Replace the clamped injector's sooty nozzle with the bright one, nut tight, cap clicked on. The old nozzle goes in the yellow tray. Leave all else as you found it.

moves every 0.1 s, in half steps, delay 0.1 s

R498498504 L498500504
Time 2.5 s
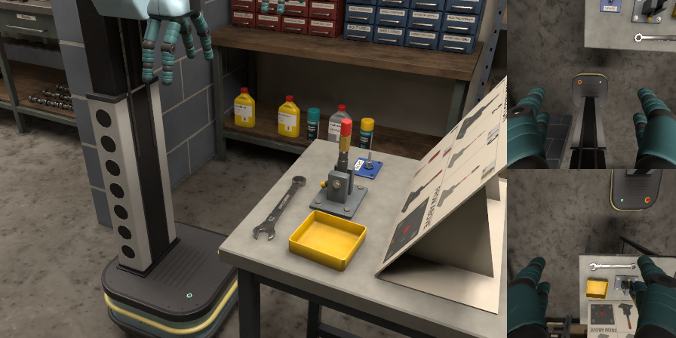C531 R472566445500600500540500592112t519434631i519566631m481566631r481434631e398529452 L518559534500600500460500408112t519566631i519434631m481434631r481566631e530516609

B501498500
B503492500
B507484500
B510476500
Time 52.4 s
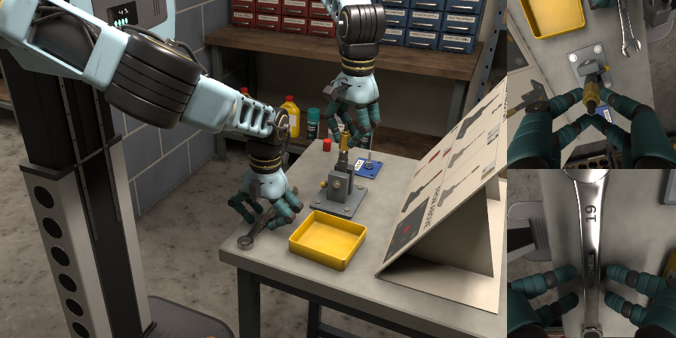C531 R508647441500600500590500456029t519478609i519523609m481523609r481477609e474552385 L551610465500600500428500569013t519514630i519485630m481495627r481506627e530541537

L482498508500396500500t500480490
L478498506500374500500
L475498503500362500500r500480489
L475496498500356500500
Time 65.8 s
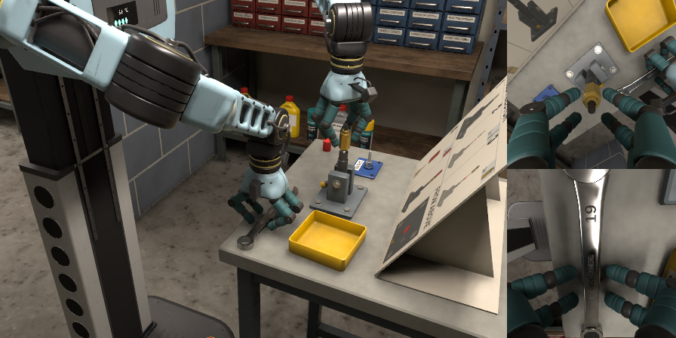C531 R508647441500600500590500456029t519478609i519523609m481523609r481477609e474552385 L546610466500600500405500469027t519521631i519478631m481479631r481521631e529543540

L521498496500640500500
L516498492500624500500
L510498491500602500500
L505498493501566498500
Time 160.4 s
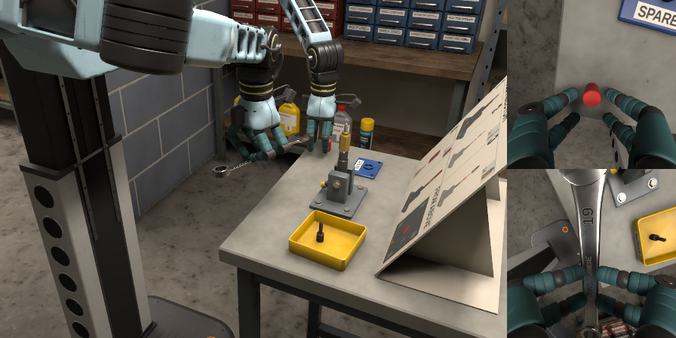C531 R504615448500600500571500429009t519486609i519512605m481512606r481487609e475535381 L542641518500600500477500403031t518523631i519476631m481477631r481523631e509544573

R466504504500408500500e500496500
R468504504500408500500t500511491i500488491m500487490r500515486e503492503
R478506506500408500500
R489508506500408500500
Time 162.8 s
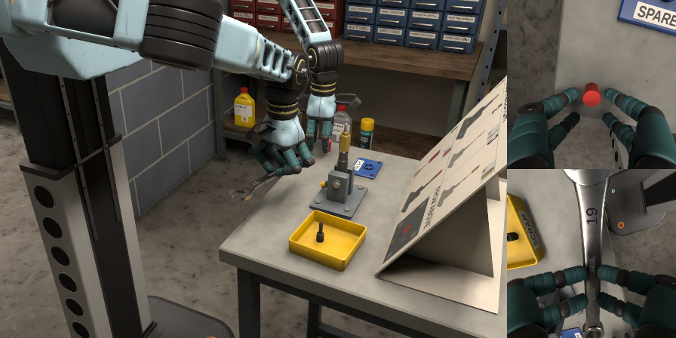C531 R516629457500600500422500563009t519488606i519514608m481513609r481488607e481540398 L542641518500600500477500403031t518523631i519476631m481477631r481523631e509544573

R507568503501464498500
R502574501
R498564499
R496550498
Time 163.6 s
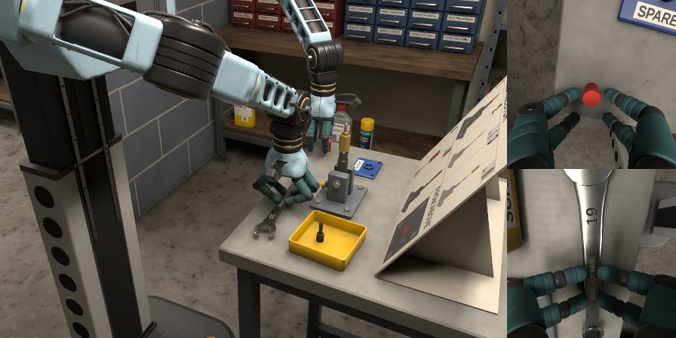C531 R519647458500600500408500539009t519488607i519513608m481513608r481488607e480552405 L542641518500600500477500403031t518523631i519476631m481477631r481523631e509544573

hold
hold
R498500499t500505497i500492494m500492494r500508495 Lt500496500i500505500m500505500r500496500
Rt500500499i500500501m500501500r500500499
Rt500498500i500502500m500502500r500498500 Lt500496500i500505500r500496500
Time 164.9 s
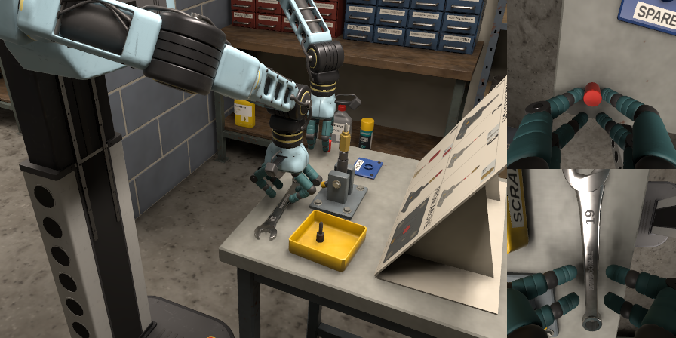C531 R519642458500600500408500539029t519478609i519523609m481522608r481478609e481548403 L542641518500600500477500403019t518519631i519483631m481489631r481513631e509544573

R454384453500498500500 L496470498t500495499i500509497m500507497r500494498
R438394436e476420410 L497442497t500490497i500516494m500513494r500488495
R427404425e462422407 L498416495t500487495i500520491m500518491r500483491e489484511
R420410420e451426407 L500394478i500519492m500514493r500487493e488476514
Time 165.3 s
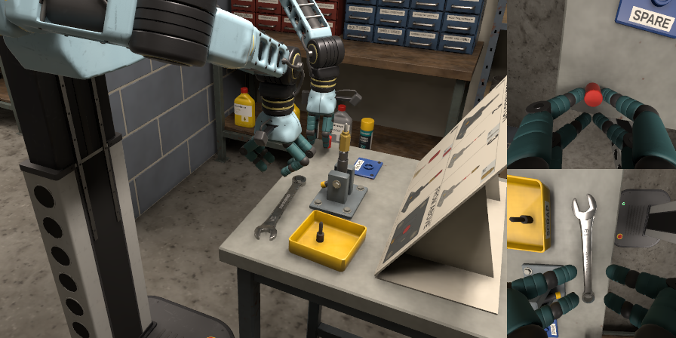C531 R513622452501600500408501539029t519478609i519523609m481522609r481478609e479535390 L542637518500600500477500403015t518517631i519486631m481494629r481508629e508543574

R418414419 L497386460t500487495r500487493e501478503
R422418421 L498386436t500488496i500519492
R427426425 L499394418
R438436436 L500400405
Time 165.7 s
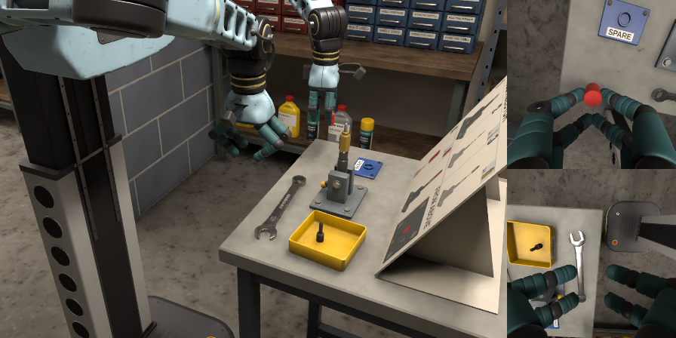C531 R500607438502600500408501538029t519478609i519523609m481522609r481478609e470523374 L542619512501600500477500403014t518516630i519486631m481495629r481507629e507538576

R448446447 L499402400
R461460463 L499402402
R474472474 L499404402
R484484487 L499412396
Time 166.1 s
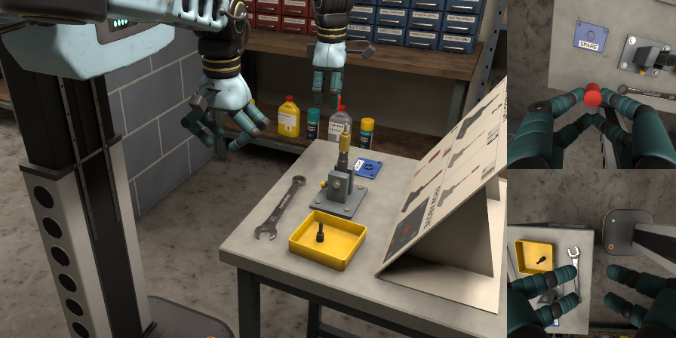C531 R491598429501600500408501538029t519478609i519523609m481522609r481478609e459518364 L542602496501600500477500403014t518516630i519486631m481495629r481507629e515537567

R492494493 L498424387
L499446381
L498468383
L498500398
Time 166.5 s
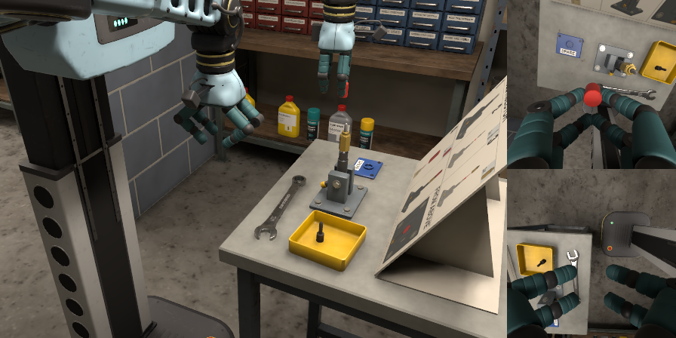C531 R489596427500600500408500538029t519478609i519523609m481522609r481478609e457517362 L543589478500600500477500403014t518516630i519486631m481495629r481507629e525536552

L497526421
L497548454
L498556478e504516480
L498550495498502499500
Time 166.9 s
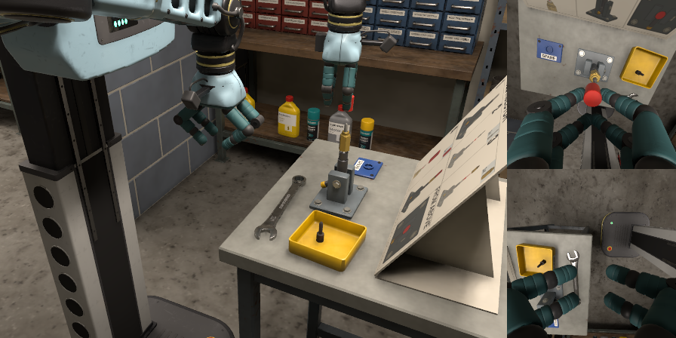C531 R489596427500600500408500538029t519478609i519523609m481522609r481478609e457517362 L543592463500600501477501403014t518516630i519486631m481495629r481507629e530537538

L497540501
hold
L497510501
hold
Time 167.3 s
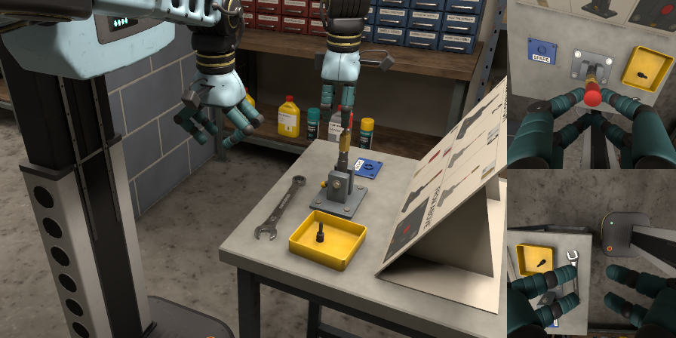C531 R489596427500600500408500538029t519478609i519523609m481522609r481478609e457517362 L543599462500600500476500403014t518516630i519486631m481495629r481507629e530539538

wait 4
R497498501
hold
hold
L499498502t500484493i500526486m500519489r500481489
R499500502 L500500504t500483493i500528485m500521488r500479488
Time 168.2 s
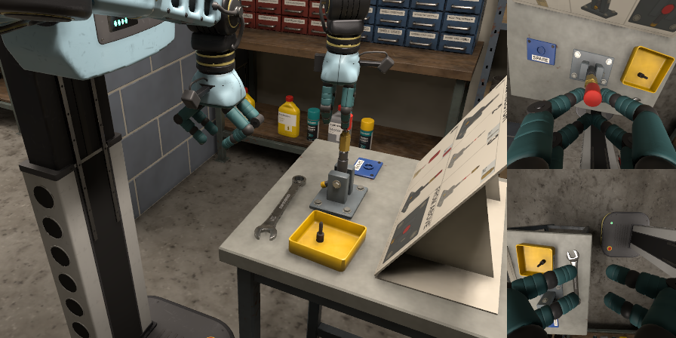C531 R489596427500600500408500538029t519478609i519523609m481522609r481478609e457517362 L543599462500600500476500403014t518516630i519486631m481496628r481507629e530539538

L500502504m500521487
L498506504
L497508501
L497510501
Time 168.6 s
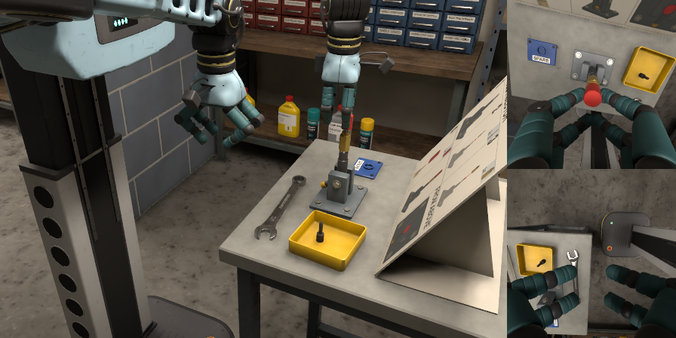C531 R489596427500600500408500538029t519478609i519523609m481522609r481478609e457517362 L543600463500600500476500403013t518516630i519486631m481496628r481506629e530540538

L498510499
L497510501
L497510501
L497510501
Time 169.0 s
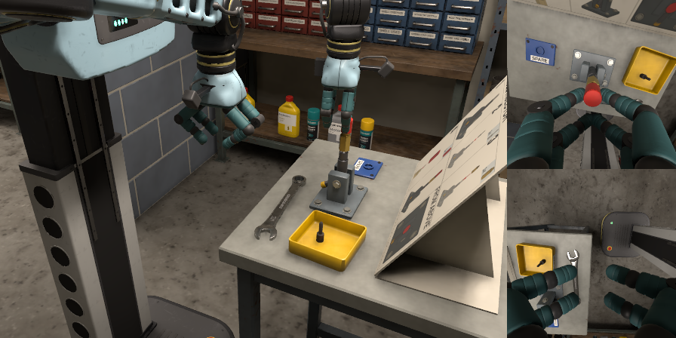C531 R489596427500600500408500538029t519478609i519523609m481522609r481478609e457517362 L543602463500600500476500403013t518516630i519486631m481496628r481506629e530540538

L497512501
L498512499
L498512499
hold
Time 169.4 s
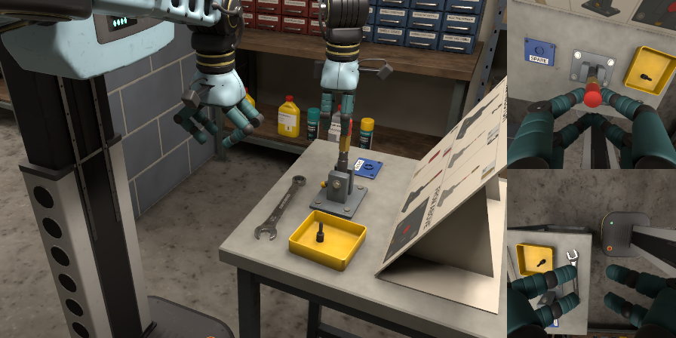C531 R489596427500600500408500538029t519478609i519523609m481522609r481478609e457517362 L543603463500600500476500403013t518516630i519487631m481496628r481506629e530541538

L500506500
L499500502
L499498502
hold
hold
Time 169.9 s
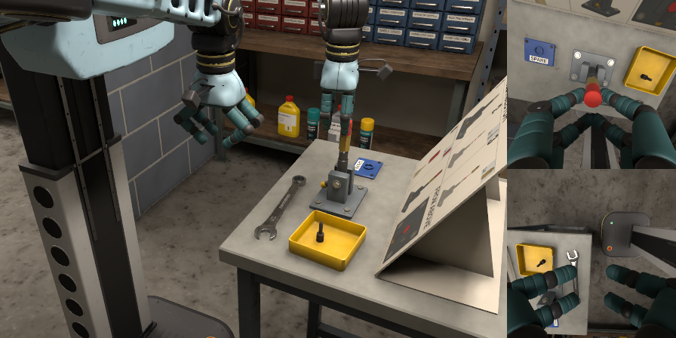C531 R489596427500600500408500538029t519478609i519523609m481522609r481478609e457517362 L543603463500600500476500403013t518516630i519487631m481496628r481506629e530541538

hold
L497500501
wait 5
Lm500520487r500480488
Li500528484m500519487r500480487
Lt500488496i500521491m500513492r500486492
Lt500496499i500506498m500502498r500498498
L500500500t500501500i500499500m500496500r500504500
Lt500503500i500497500m500494500r500506500
Lt500505500i500494500m500491501r500509501
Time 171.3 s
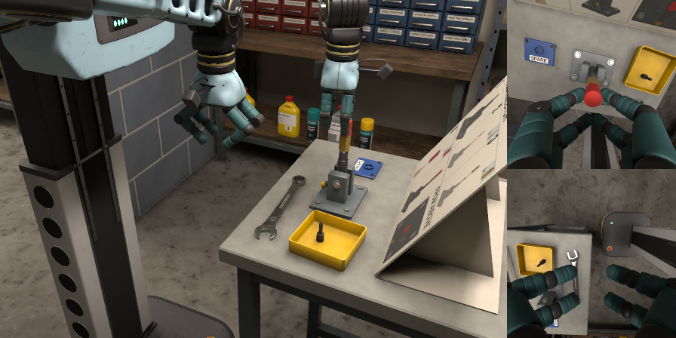C531 R489596427500600500408500538029t519478609i519523609m481522609r481478609e457517362 L543603463500600500476500403016t518517631i519485631m481495628r481508629e530541538

L498500499t500510500i500489500m500483502r500515502
Lt500508500i500491500m500484502r500513502
Lt500502501i500495500
Lm500494501r500505501
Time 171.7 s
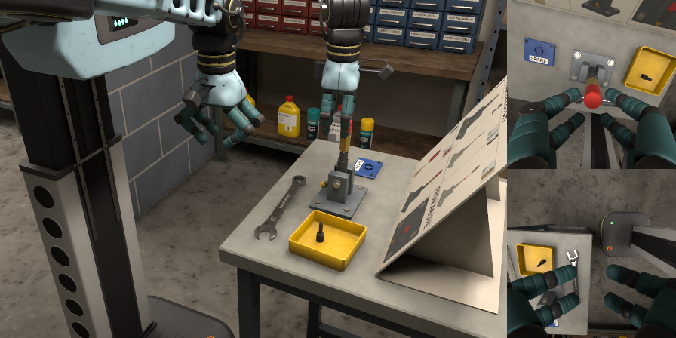C531 R490596427500600500408500538029t519478609i519523609m481522609r481478609e457517362 L543603463500600500476500403033t518526631i519477631m481480630r481521630e530541538

L497498501
Lt500499500
hold
L497494501
L497476501r500499500
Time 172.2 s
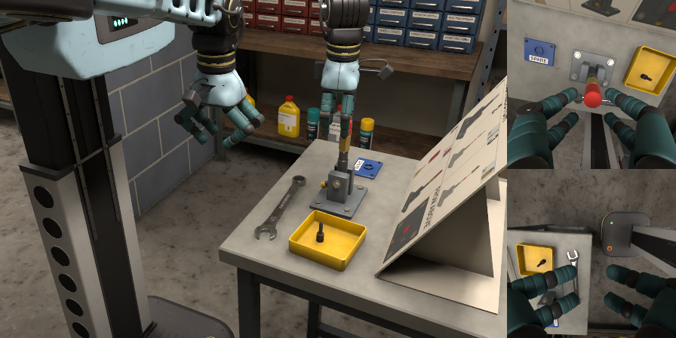C531 R489596427500600500408500538029t519478609i519523609m481522609r481478609e457517362 L543603463500600500476500403033t518524631i519475631m481475631r481525631e530541538

L497452501
L493416506
L488390513
L478380528
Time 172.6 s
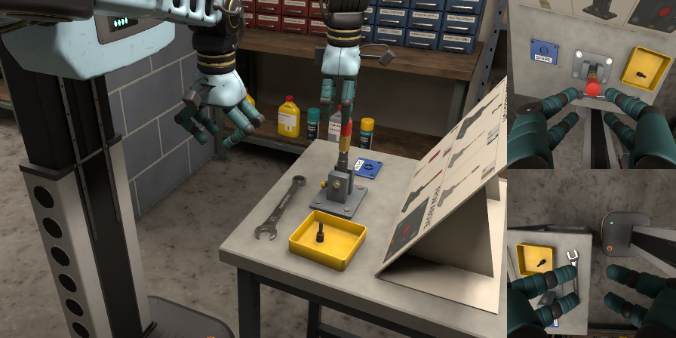C531 R489596427500600500408500538029t519478609i519523609m481522609r481478609e457517362 L543594463500600500476500403033t518524631i519475631m481475631r481525631e530539539

L468388541
L465406544
L468424541
L475444531
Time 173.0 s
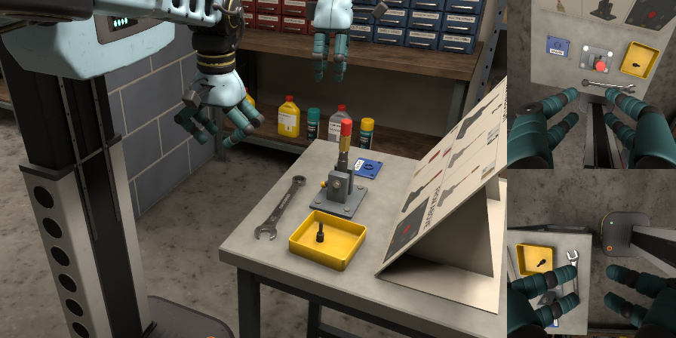C531 R489596427500600500408500538029t519478609i519523609m481522609r481478609e457517362 L538576469501600499476499403033t518524631i519475631m481475631r481524631e529532544

L483462521
L489480511
hold
hold
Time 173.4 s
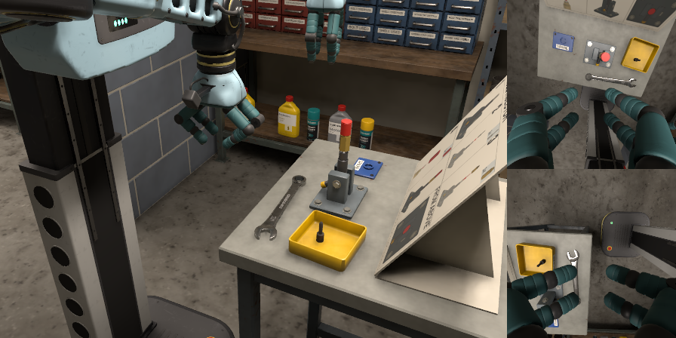C531 R489596427500600500408500538029t519478609i519523609m481522609r481478609e457517362 L535570473500600499476500403033t518524631i519475631m481475631r481524631e527529548

L497498501
hold
hold
hold
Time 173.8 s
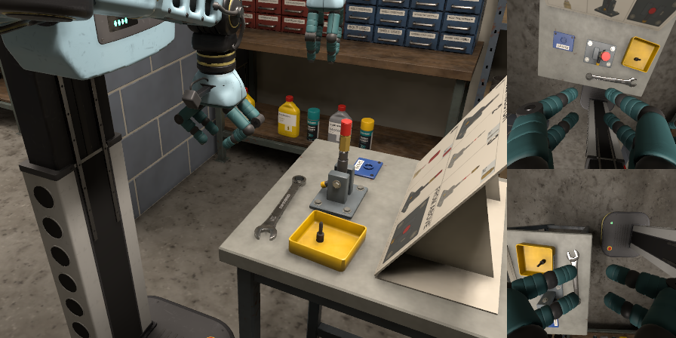C531 R489596427500600500408500538029t519478609i519523609m481522609r481478609e457517362 L535570473500600500476500403033t518524631i519475631m481475631r481524631e527529548

hold
hold
hold
hold
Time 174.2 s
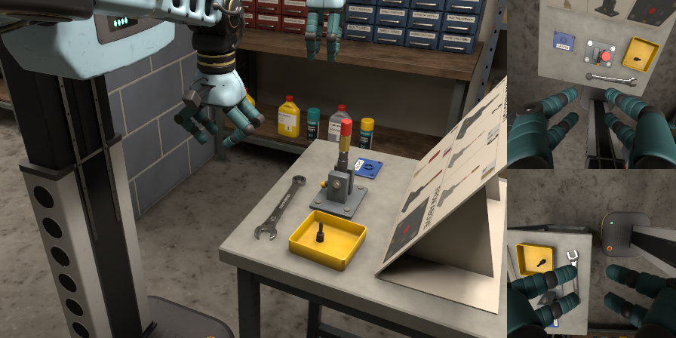C531 R489596427500600500408500538029t519478609i519523609m481522609r481478609e457517362 L535570473500600500476500403033t518524631i519475631m481475631r481524631e527529548

done
